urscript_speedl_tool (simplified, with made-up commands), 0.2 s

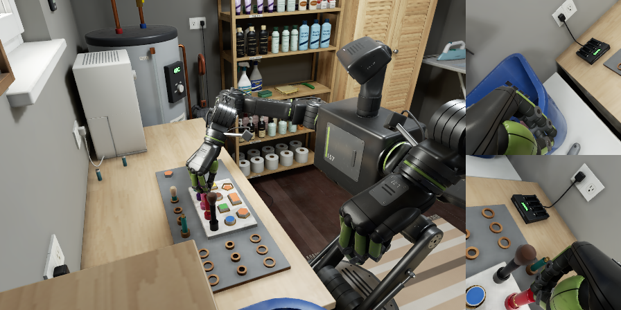R -94 542 755, 0 100 0, -65 0 -76, 0, tips 14 43 123, 23 49 125, 6 51 124, -10 40 60, -21 40 54. L 180 370 344, 0 100 -1, 97 0 23, 0, tips 15 -41 123, 24 -49 125, 6 -50 125, -10 -41 61, -22 -40 55. Camera 674, -2 49 87, 100 3 0

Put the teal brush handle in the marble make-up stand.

right: speedl(in_tool([0.003, -0.007, -0.009, 0.00, 0.00, 0.00]), a=5)
right: rq_move(255)
right: set_thumb([0.000, 0.000, 0.000])
right: set_index([0.000, 0.000, 0.000])
right: set_middle([0.000, 0.000, 0.000])
right: set_ring([0.000, 0.000, 0.000])
right: set_little([-0.002, 0.004, -0.005])
left: speedl(in_tool([0.002, 0.009, -0.003, 0.00, 0.00, 0.00]), a=5)
left: rq_move(255)
left: set_thumb([0.000, 0.000, 0.000])
left: set_index([0.000, 0.000, 0.000])
left: set_middle([0.000, 0.000, 0.000])
left: set_ring([0.000, 0.000, 0.000])
left: set_little([0.000, 0.000, 0.000])
